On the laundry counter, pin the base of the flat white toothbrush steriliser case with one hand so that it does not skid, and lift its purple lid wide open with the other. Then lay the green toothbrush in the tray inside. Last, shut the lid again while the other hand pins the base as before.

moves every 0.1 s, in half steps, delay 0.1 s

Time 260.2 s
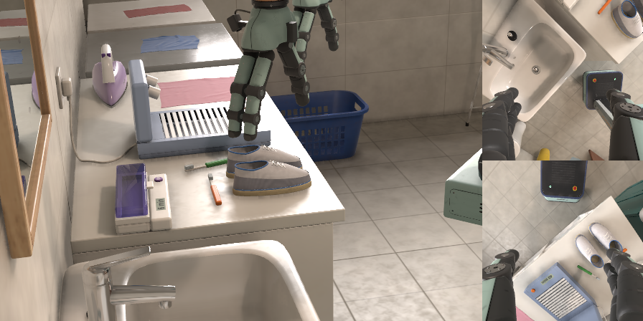C522 R539618710500600500443500418152t500408677i515590678m485590678e627535711 L512605571500600500557500582152t500592677i515409678m485409678e599517564

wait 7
R500500500
hold
hold
R497502495498504502500t500504500i500497500m500497500 L497500506t500496500i500504500m500504500
R490506486493510503500t500507500i500493500m500493500 L490502515498502502500t500493500i500508500m500508500
R481512477487518504500t500510500i500490500m500490500 L482506524497504504500t500490500i500510500m500510500
R474516470483524508500t500510500i500489500m500489500 L478508529497504504500t500489500i500510500m500510500
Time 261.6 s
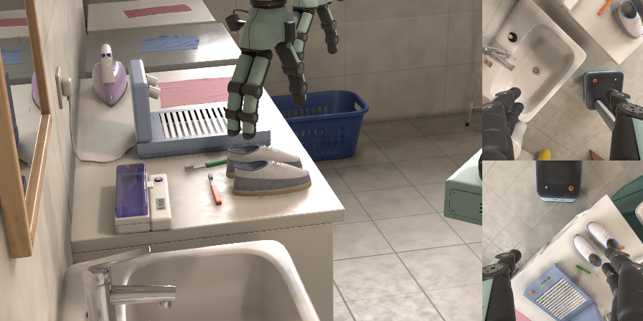C522 R537619707499600497439497421149t500414677i515585679m485585679e626535712 L510605572499600499558501582149t500587677i515416678m485416678e598517564

R471518465480528509500t500509500i500490500m500490500 L473510534497504504500t500491500i500510500m500510500
R469518461480530509500t500507500i500490500m500490500 L468510540495506503500t500492500i500511500m500511500
R469520461478532509500t500506499i500490499m500490499 L465512545495506505500t500494500i500511500m500511500
R469522461478532511500t500506499i500490499m500490499 L463514549495506505500t500494500i500511500m500511500
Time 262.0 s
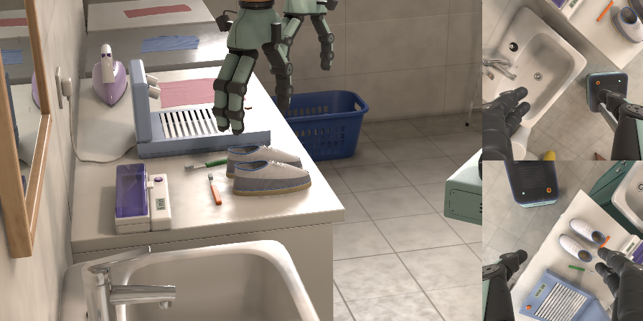C522 R530623698490598482423481440122t500425677i515570678m485570678e624537714 L503608581496600496561505579121t500574677i515430678m485430678e591519566

R469520461478530511500t500507500i500489500m500489500 L463514549495506505500t500494500i500511500m500511500
R470518459478530511500t500508500i500489500m500489500 L462512551497508508500t500493500i500511500m500511500
R467520461478530509500t500508500i500489500m500489500 L463512549497508508500t500492500i500511500m500511500
R469520461478532509500t500508500i500488500m500488500 L463514549495506505500t500492500i500511500m500511500
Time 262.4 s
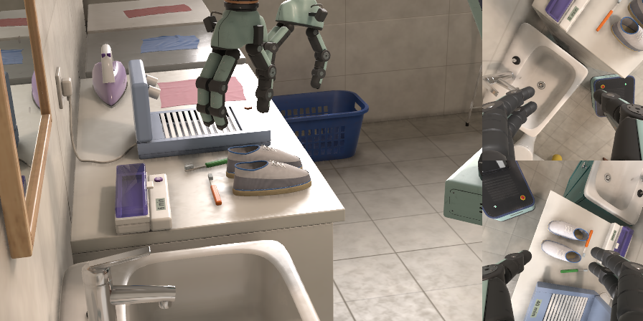C522 R524627691479594473414469459104t500433677i515559678m485559678e624538715 L496611591492599494564510576103t500567677i515441678m485441678e584521568

R469520461478532511500t500508500i500488500m500488500 L461514549495506505500t500491499i500512498m500512498
R470520459478530511500t500509500i500488500m500488500 L460512551495508505500t500491499i500512493m500512493
R470520459478530511500t500509500i500488500m500488500 L463512549495508507500t500491499
R470520459478532511500t500509500i500488500m500488500 L463514549497506508500t500491500i500504495m500504495
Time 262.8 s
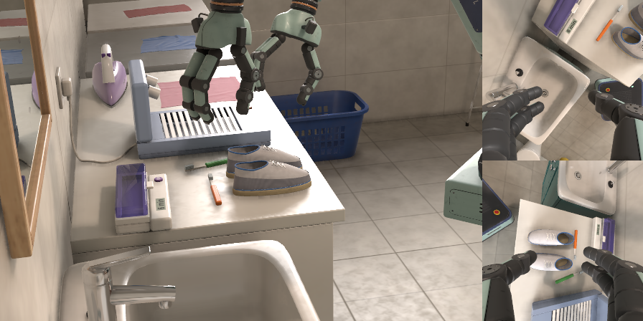C522 R516631682466587465410459486080t500443677i515545678m485545678e623539716 L487613601489599490568515572078t500557676i515456674m485456674e576524573

R470522459480532511500t500509500i500488500m500488500 L463514549497506508500t500491497i500502496m500502496
R470522457480530509500t500510500i500488500m500488500 L463512549495508505500t500490492
R470520457478530509500t500511500i500488500m500488500 L463512549495508505500t500495501i500503498m500503498
R470520457478532511500t500512500i500488500m500488500 L461514549495506505500t500489502i500507498m500507498
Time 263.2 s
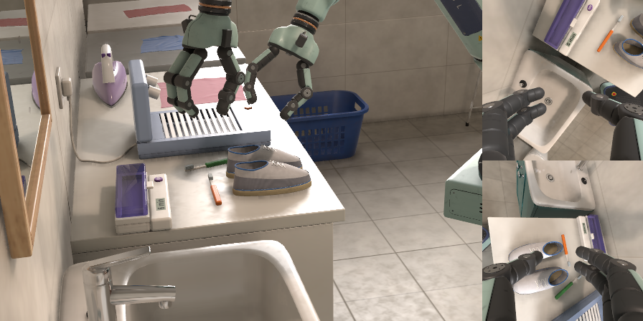C522 R509636673452579462413453513055t500454677i515531678m485531678e621541715 L479616612484598488571520568063t500545672i515460669m485460669e568527579

R470520457480532511500t500512500i500488500m500488500 L463514549495506507500t500498496i500499500m500499500
R470522457480530511500t500512500i500488500m500488500 L463512547495506507500t500494496i500502500m500502500
R470522457478530511500t500511500i500495500m500495500 L463512549497508508500t500492495i500505499m500505499
R470522457478532509500t500511500i500495500m500495500 L463514549497508506500t500502497i500497500m500497500
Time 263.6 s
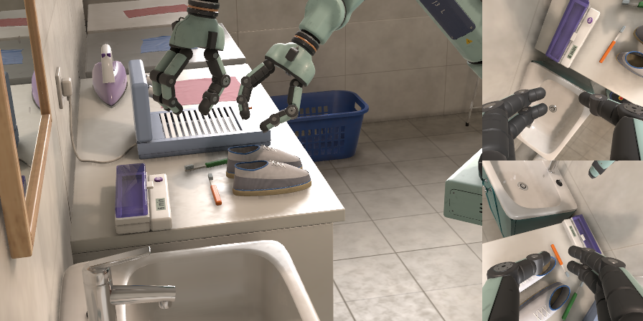C522 R502640664438569463422451540027t500468677i515518678m485518678e617543713 L470619622479597485572526564054t500539670i515462669m485462669e560532586

R470520457480532509500t500511500i500497500m500497500 L463514549495506505500
R470520455480530511500t500512500 L461514547495506507500
R470520457478530511500t500504499i500495499m500495499 L463514549495508507500e469530536
R470522459478532509500t500511495i500489496m500489496 L462514551495508507500
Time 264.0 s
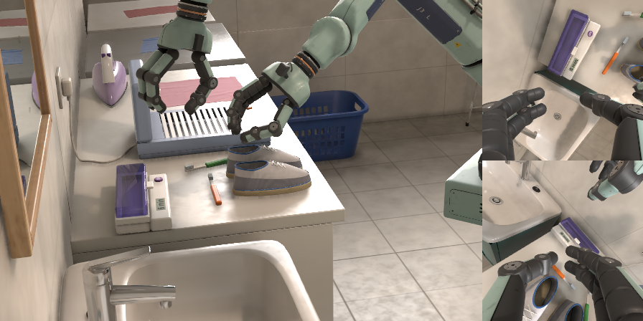C522 R495644655425559469438455564010t500482677i515514678m485514678e611549710 L462622632474595483574531559059t500541668i515460669m485460669e553537595

R468522455480532509500t500502500i500499500m500499500 L463516549495508505500
R466520455480532511500t500504499i500498499m500498499 L463518547495508505500
R465520461480530511500t500508497i500496498m500496498 L463524545495506507500
R462520466478530511500t500499501i500504501m500504501 L465528545495508507500
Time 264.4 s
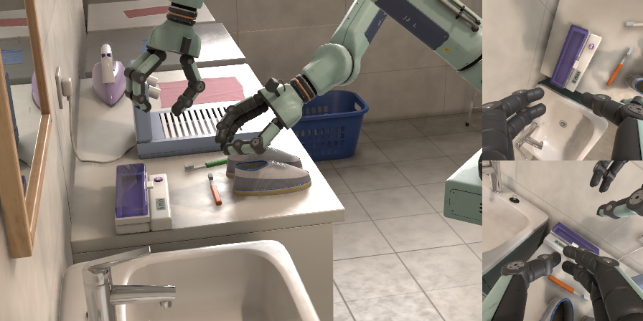C522 R488649646416550479458463583001t500486675i515510677m485510677e603558704 L454626643470594481577535554060t500542668i515459669m485459669e547545604

R458520468478532511500 L468534542495508507500
R456520471480532509500 L472542536497508508500
R453518475480532509500 L480550529497508508500
R450518483480532511500 L487556518495506507500
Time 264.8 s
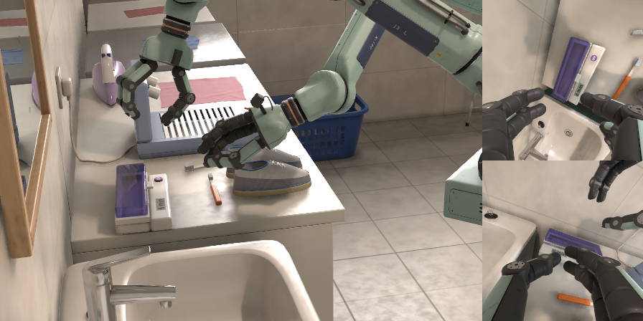C522 R478653640410542493480474595005t500486676i515513678m485513678e595570695 L447634651465591480578541548060t500542668i515459669m485459669e542553613

R445518486480530511500 L494558511495506505500
R443518490478530509500 L497554504497506504500
R445516492480530509500 L500546498497504504500
R449516491482528510500 L502540498497504504500
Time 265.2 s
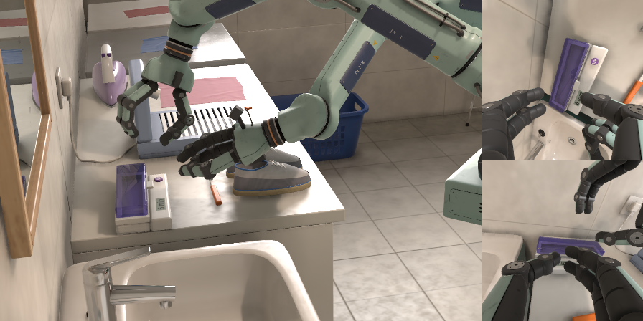C522 R465657637407535510507491599005t500485676i515513678m485513678e588587680 L446647653460589478578545543060t500542668i515459669m485459669e540558616

R456512494485524508500 L502532502
R468508497489518506500 L500524500500502502500e493508495
R480502497493510505500 L500514500
R492500499
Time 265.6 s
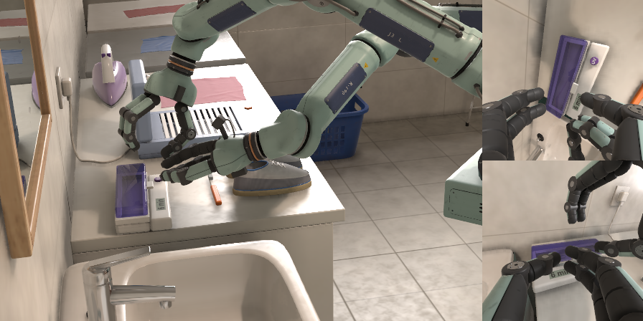C522 R458659637408533520521500598005t500485676i515513678m485513678e587598671 L446653653459588478578547542060t500542668i515459669m485459669e539559616

hold
hold
R498502500 L500502498
R492516499 L499516494
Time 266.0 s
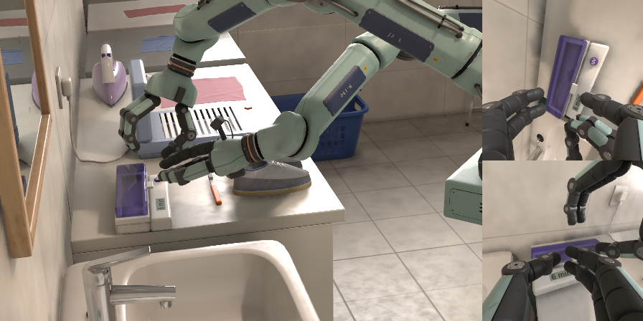C522 R458659637407532520521500598005t500485676i515513678m485513678e587599671 L446653653459588478578547542060t500542668i515459669m485459669e539559616

R488532498 L496532489
R484544498 L492546485
R484548498 L492552485
R490542497 L494548489
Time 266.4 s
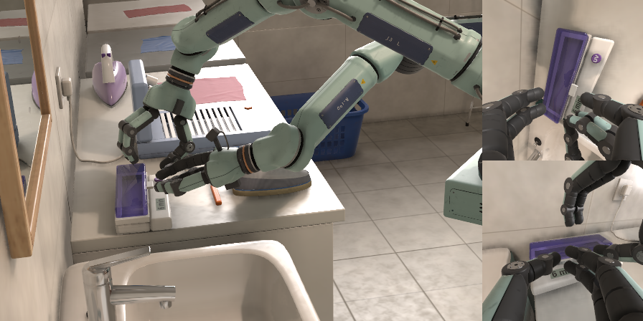C522 R455667637407532520521500598005t500485676i515513678m485513678e587605668 L445660650459588478578547542060t500542668i515459669m485459669e537562615

R496530499 L495538491
R498522500 L497528495
R500518500 L496518499
R502516498500500498500 L498510502500502500500
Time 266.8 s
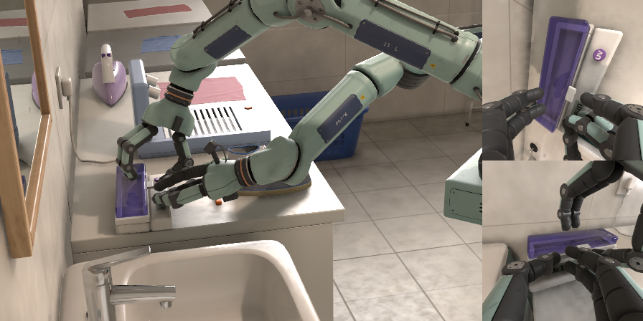C522 R454672636407532520521500598005t500485676i515513678m485513677e587613665 L444668649459588478578547542060t500542668i515459669m485459669e535566615

L498504500
R502516498m500501501
R502516498498500498500
L498502500
L490510499
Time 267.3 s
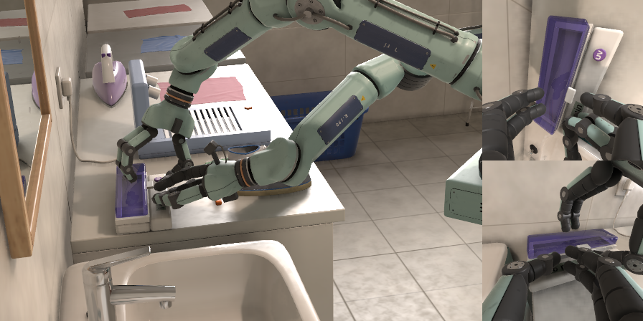C522 R454672636407531520521499598005t500485676i515513678m485513677e588614664 L443668649459588478578547541060t500542668i515459669m485459669e534567615

R502518498m500502502 L482518497
L476514497
L476504497
L482498497
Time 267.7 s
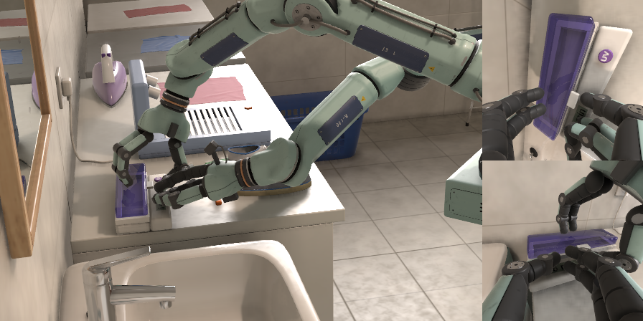C522 R454672636407531520521499598005t500485676i515513678m485513678e588614664 L440671648459588478578547541060t500542668i515459669m485459669e533570616

Rm500503501 L488492498
L492488499
L494484499
Rm500503502 L496480501t500495499
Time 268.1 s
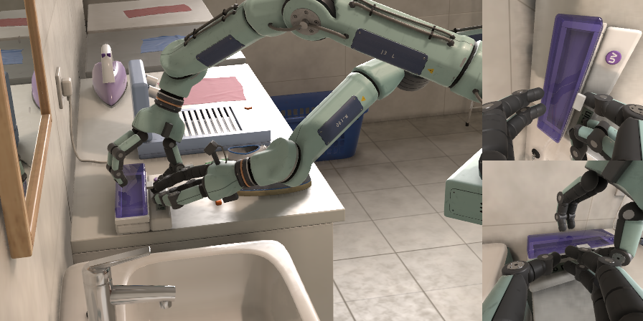C522 R454672636407531520521499598005t500485676i515513678m485513678e588614664 L438670648459588478578547541064t500546669i515459669m485459669e533571616

L496476501t500493498
L494472499
L490472499500500500500
Rm500504501 L484460500497500508500
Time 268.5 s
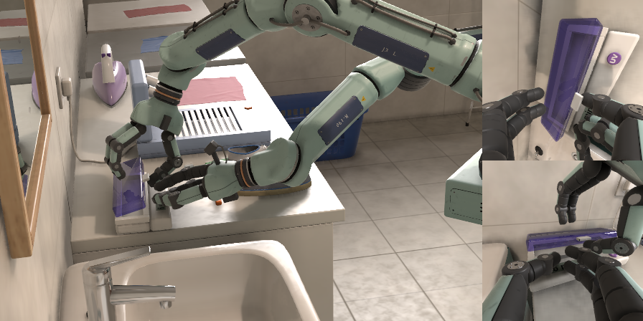C522 R454672636407531520521499598005t500485676i515513678m485513678e588614664 L437665648458588478578547541059t500541667i515459669m485459669e533570616

L478452499492500515500e511484508
L470450500489500519500
Rm500504502 L462454498489500521500
L454460497489500521500
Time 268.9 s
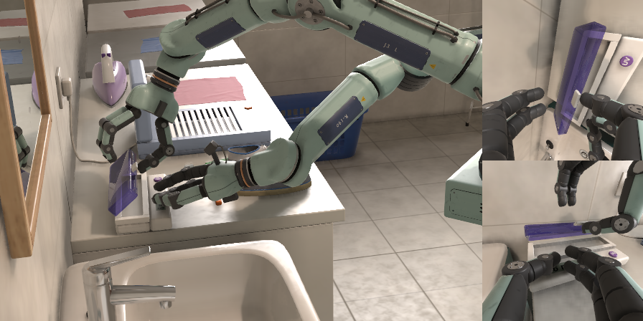C522 R454672636407531520521499598005t500485676i515513678m485513678e588614664 L432654647449582473572557538059t500541667i515459669m485459669e535567619

R502518500 L450468497489500521500t500500501
Rm500504502 L450480495489500521500
L452488497489500521500
L456494498491500517500t500501500
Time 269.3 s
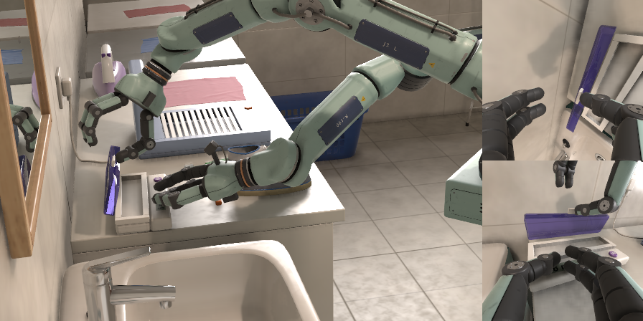C522 R454672636407531520521499598005t500485676i515513678m485513678e588614664 L423648646439573468564569534059t500541668i515459669m485459669e535570623

L462502498492500513500
Rm500505502 L472504496
L482504497499500504500
hold
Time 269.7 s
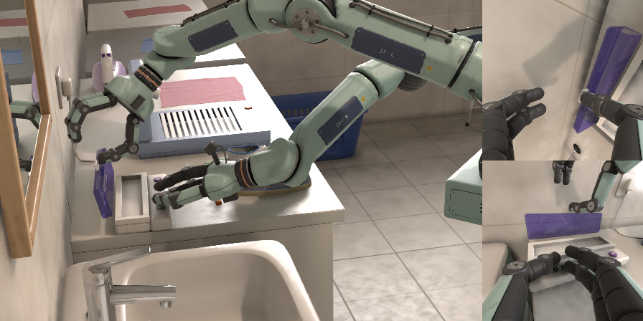C522 R454672636407531520521499598005t500485676i515513678m485513678e588614664 L414647646433565464557576530060t500542668i515459669m485459669e534577627

L496504499
hold
hold
Rm500505502 L508484503
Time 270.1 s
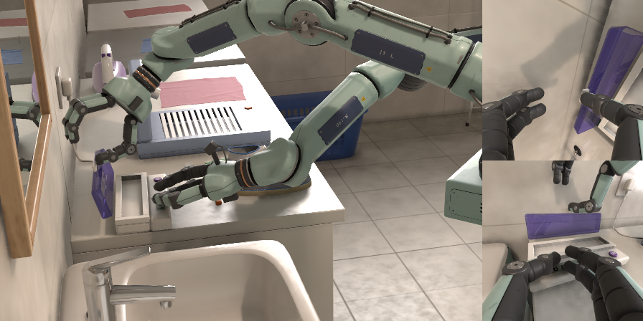C522 R454672636407531520521499598005t500485676i515513678m485513678e588614664 L414647645432565465557576530060t500542668i515459669m485459669e534577627

L521468507498502500500t500498497i500502497m500502497
L534470517497512493500t500495492i500506492m500506492
L540490528494522487500t500492492i500509492m500509492
L540506534492528485500t500490494i500510494m500510494
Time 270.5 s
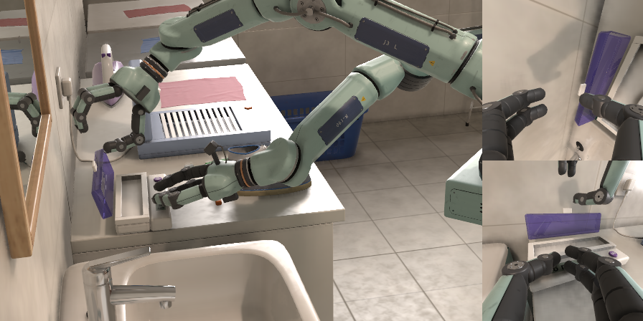C522 R454672636407531520521499598005t500485676i515513678m485513678e588614664 L420642649432566469562575523049t500537661i515465662m485465662e537567624

Rm500505502 L539518538492532483500i500504498m500504498
L539522538493532481500t500495499i500503499m500503499
L537520538493532481500t500501503
L537520540493532481500t500501503i500507498m500507498e499488478
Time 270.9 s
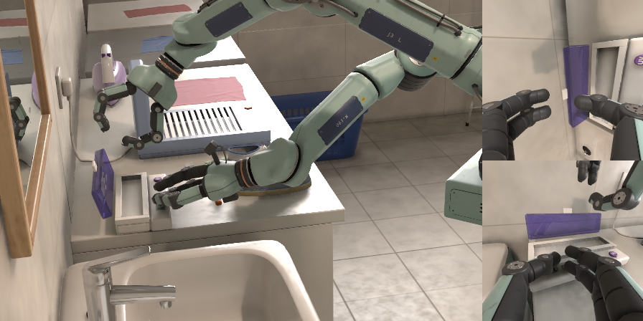C522 R454672636407531520521499598006t500485676i515513678m485513678e588614664 L428646656434572479573568505037t500530658i515470660m485470660e539562622

L537522538492532483500t500505500i500503500m500503500e497492479
Rm500506502 L537522538492532483500t500500498
L537520540493532481500t500497498
L537520538493532481500t500491497i500504499m500504499
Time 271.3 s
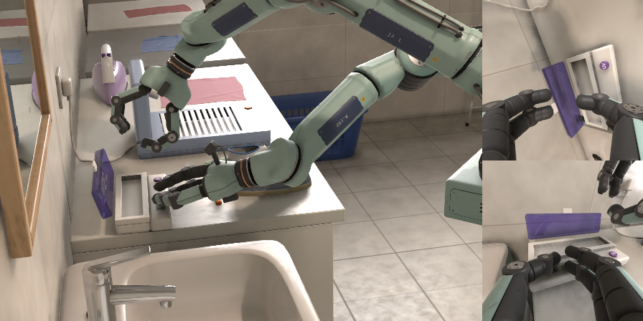C522 R454672636407531520521499598006t500485676i515513678m485513678e588614664 L436650665440580489580558483037t500533659i515474660m485474660e539560618

L535522537493532481500t500498499i500499500m500499500
L537520540494532483500t500499500
L537520540492532483500i500498501m500498501
L535520537492532483500
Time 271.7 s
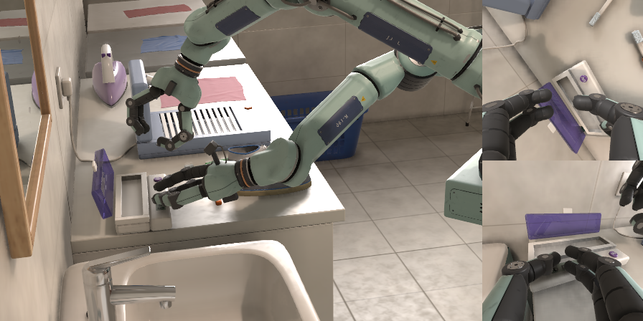C522 R454672636407531520521499598006t500485676i515513678m485514678e588614664 L445654673449586498580546461032t500528658i515473659m485473659e538561617

L535522537493532481500
L537522540493532481500
L538522542493532481500
L537522540492532483500
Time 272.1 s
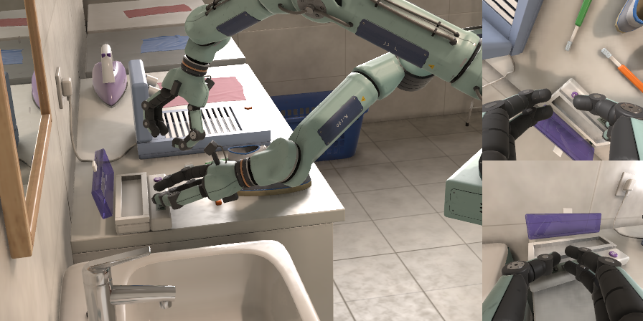C522 R454672636407531520521499598006t500485676i515513678m485514678e588614664 L453659682462592503573532440033t500528659i515473660m485473660e537564618

L535522539492532483500
L535520539492532483500
Rm500505503 L536522542492532483500
L536522542492532483500
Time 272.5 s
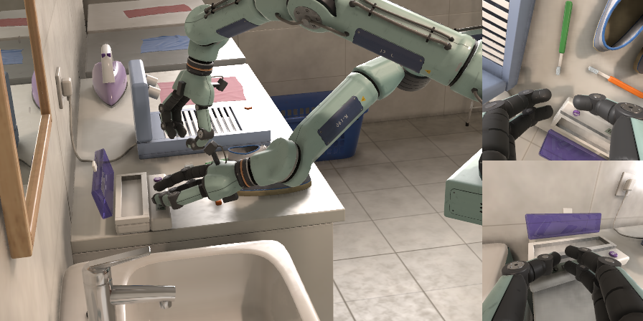C522 R454672636407531520521499598006t500485676i515513678m485514678e588614664 L463664691476597505558518421033t500528659i515473660m485473660e535571624

L537522540493532481500
L535522539493532481500
L535522539492532483500
L535520539492530485500
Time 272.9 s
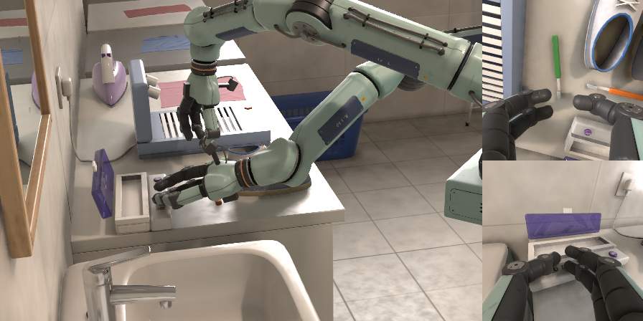C522 R454672636407531520521499598005t500485676i515513678m485513678e588614664 L471668700491599504539507408033t500528659i515473660m485473660e535580633

L529518535492526485500
Rm500506502 L522516527494520489500
L516512518497514493500
L507506509499508496500
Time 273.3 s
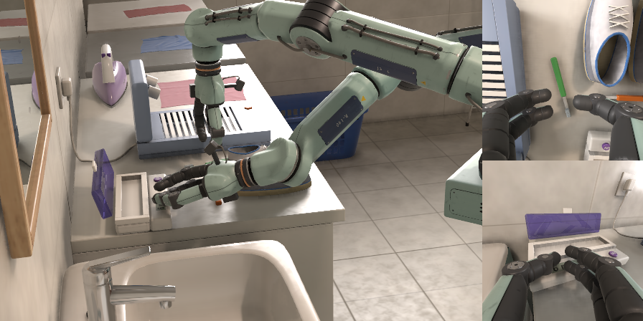C522 R454672636407531520521499598005t500485676i515513678m485513678e588614664 L477671706499600500524500403033t500528659i515473660m485473660e537588642

hold
hold
hold
hold
hold
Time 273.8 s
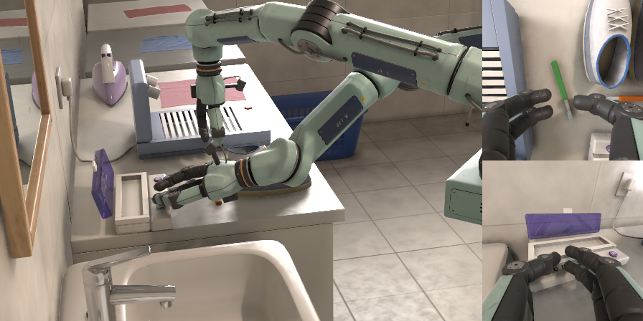C522 R454672636407531520521499598006t500485676i515513678m485514678e588614664 L477671706500600500523500403033t500528659i515473660m485473660e538589643

hold
Rm500506502
L498502500
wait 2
L498520502
L496536501
L496548499
L498546500
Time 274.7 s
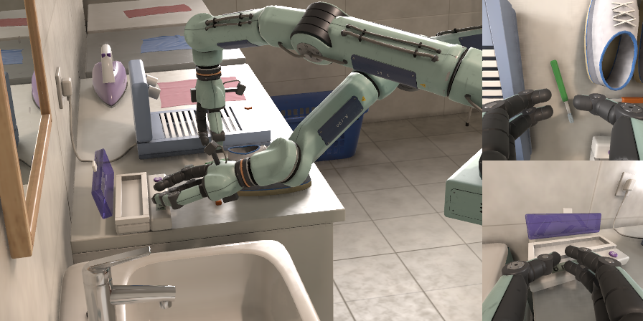C522 R454672636407531520521499598006t500485676i515513678m485513678e588614664 L476676706500600500523500403033t500528659i515473660m485473660e537593643

L500540500
L498530502
L498522502
L498516500
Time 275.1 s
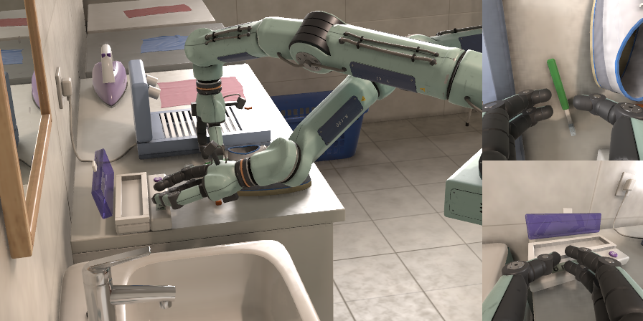C522 R454672636407531520521499598006t500485676i515513678m485514678e588614664 L476683706500600500523500403033t500528659i515473660m485473660e537596643

L498508500
hold
hold
Lt500496500i500504500m500504500
Lt500494500i500505500m500505500
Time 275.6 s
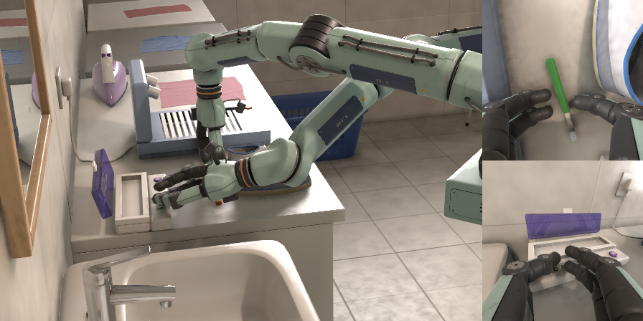C522 R454672636407531520521499598006t500485676i515513678m485514678e588614664 L476685706500600500523500403032t500528659i515473660m485473660e537597644

Li500505500m500505500
Li500505500m500505500
Lt500498500i500505500m500505500
Lt500498500i500505500m500505500
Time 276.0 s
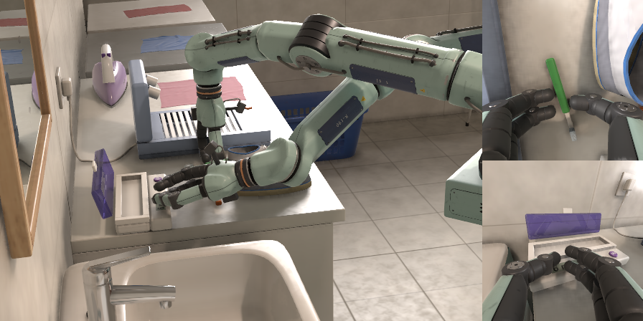C522 R454672636407531520521499598006t500485676i515513678m485514678e588614664 L476685706500600500523500403022t500523659i515478660m485478660e537597644

Lt500497500i500505500m500505500
Lt500496500i500505500m500505500
Lt500496500i500505500m500505500
Lt500496500i500505500m500505500
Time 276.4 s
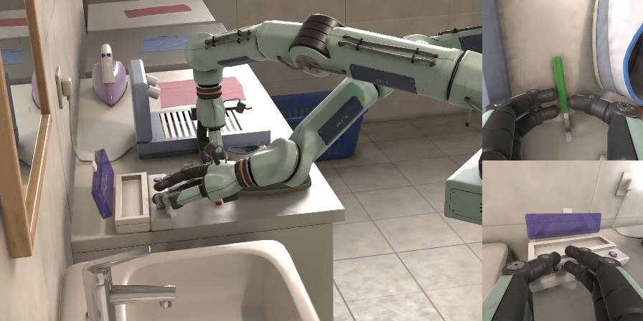C522 R454672636407531520521499598006t500485676i515513678m485514678e588614664 L476685706500600500523500403013t500520659i515484660m485484660e537597644

Lt500500499i500501499m500501499
Lt500498498i500502498m500501498
L500498500m500502498
L500490500t500496498i500503499m500503499
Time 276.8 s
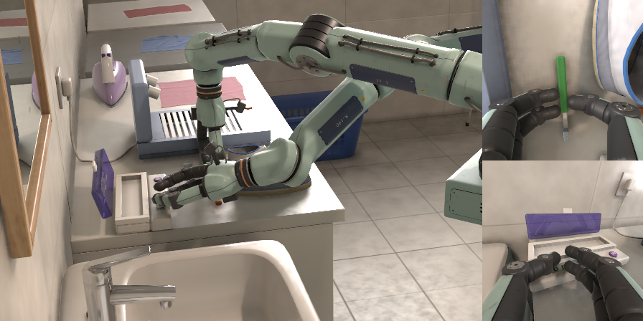C522 R454672636407531520521499598006t500485676i515513678m485514678e588614664 L476685706500600500523500403011t500519659i515486660m485486660e537597644

L498484502e499496494
L498482502
L498482500
L498478500
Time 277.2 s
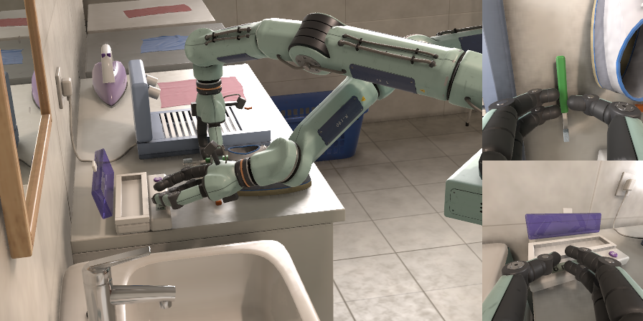C522 R454672636407531520521499598006t500485676i515513678m485514678e588614664 L476681706500600500523500403010t500519658i515486660m485486660e536595643

L500474500
L500470500
L500474500
L498488500
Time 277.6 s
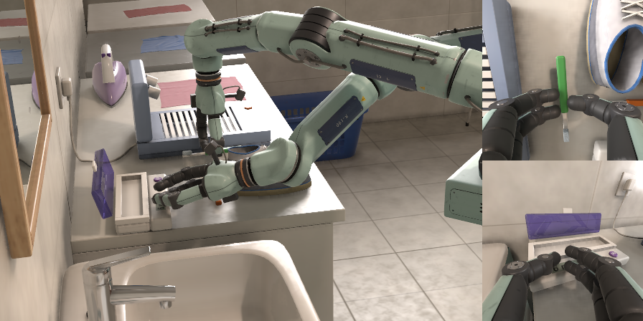C522 R454672636407531520521499598006t500485676i515513678m485514678e588614664 L476676706500600500523500403010t500519658i515486660m485486660e537593642

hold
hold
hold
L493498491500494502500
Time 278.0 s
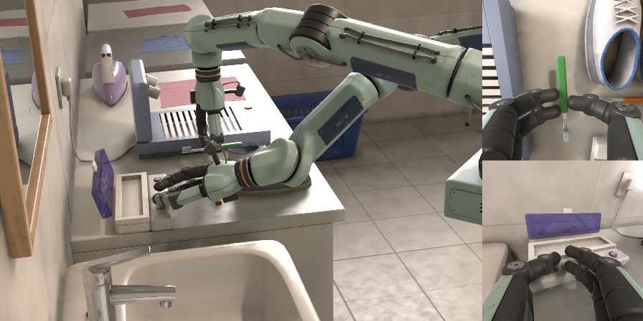C522 R454672636407531520521499598006t500485676i515513678m485514678e588614664 L476674706500600500523500403010t500519658i515486660m485486660e537592643

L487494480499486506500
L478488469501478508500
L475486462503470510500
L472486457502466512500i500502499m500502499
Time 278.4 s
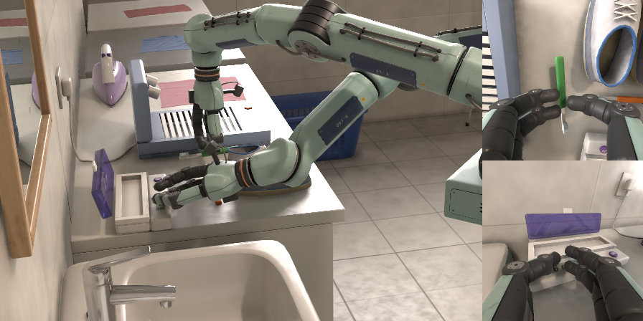C522 R454672636407531520521499598006t500485676i515513678m485514678e588614664 L473673701495600500535502406006t500516657i515488660m485488659e535585636

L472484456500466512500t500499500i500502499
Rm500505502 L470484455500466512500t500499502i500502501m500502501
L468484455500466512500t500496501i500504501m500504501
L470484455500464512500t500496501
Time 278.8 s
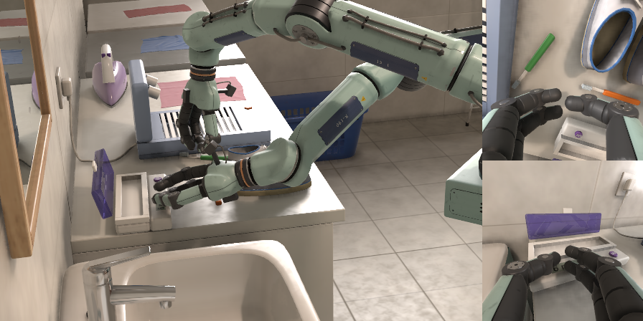C522 R454672636407531520521499598006t500485676i515513678m485514678e588614664 L468670693487599499555506416003t500515657i515489659m485489659e535579630

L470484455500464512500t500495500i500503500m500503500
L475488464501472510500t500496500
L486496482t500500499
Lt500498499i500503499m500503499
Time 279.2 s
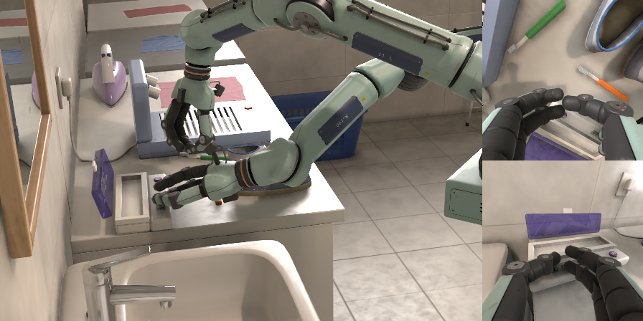C522 R454672636407531520521499598006t500485676i515513678m485514678e588614664 L461666683479598495573512433000t500510658i515493660m485493660e535573625

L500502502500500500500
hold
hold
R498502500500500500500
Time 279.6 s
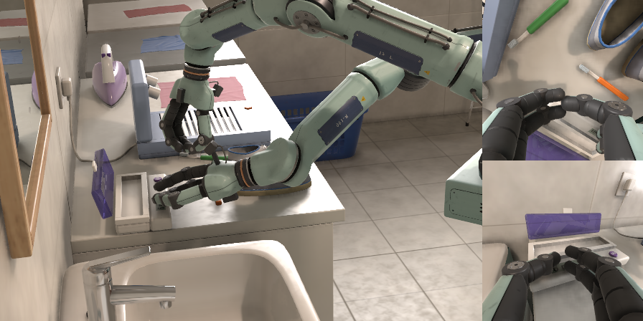C522 R454672636407531520521499598006t500485676i515513678m485514678e588614664 L461666683479598495574512433000t500509658i515495659m485495659e535573625

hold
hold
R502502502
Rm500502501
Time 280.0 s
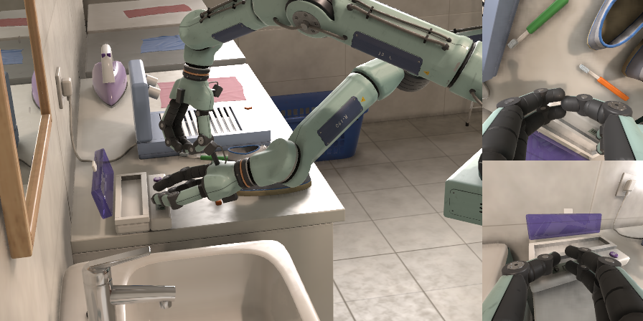C522 R454672636407531520521499598007t500485676i515513678m485516679e588614664 L461666683479598495573512433000t500509658i515495659m485495659e535573625

Lt500500501i500500501m500500501
Rm500501501 Lt500510510i500492507m500492507
Lt500536521i500467522m500467522
Rm500499500 Lt500564520i500429520m500429520
Lt500566510i500432513m500432513
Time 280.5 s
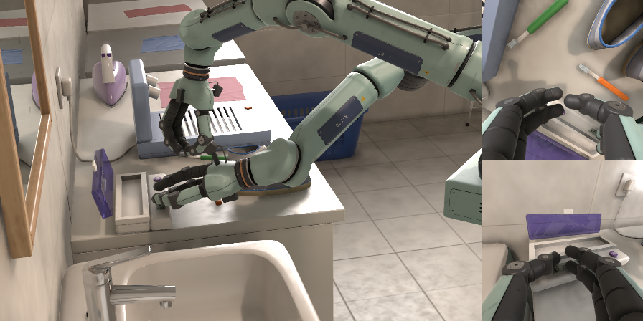C522 R454672636407531520521499598007t500485676i515513678m485516680e588614664 L461666683479598495573512433029t500529674i515477675m485477675e535573625

Lt500549499i500452500m500452500
Rm500498499 Lt500525496i500478496m500478496
Li500487496m500487496
R500502500m500498499 Lt500504499
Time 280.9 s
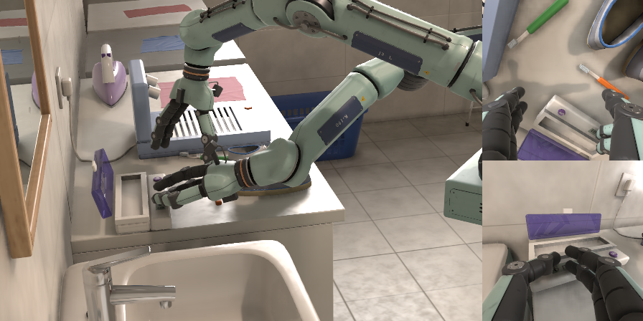C522 R454672636407531520521499598007t500485676i515513678m485515679e588614664 L461666683479598495573512433147t500587678i515418681m485418681e535573625

Rm500498499
L503500505500504500500t500498499i500502499m500502499
Rm500498499 L509500509500512498500t500493500i500506500m500507500
L516498518499520496500t500490500i500510500m500510500
